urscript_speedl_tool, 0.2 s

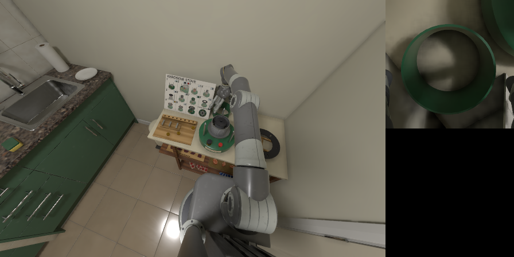R 252 793 741, 8 99 -12, -81 -1 -59, 152, tips 0 -92 176, 30 124 157, 0 91 178, -30 124 157. Base. Camera 1709, 0 84 54, 100 0 0

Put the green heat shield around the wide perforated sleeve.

speedl(in_tool([-0.005, 0.000, 0.036, 0.00, 0.00, 0.00]), a=5)
rq_move(0)
set_thumb([0.000, 0.000, 0.000])
set_index([0.000, 0.000, 0.000])
set_middle([0.000, 0.000, 0.000])
set_ring([0.000, 0.000, 0.000])
set_base([0.000, 0.000, 0.00])
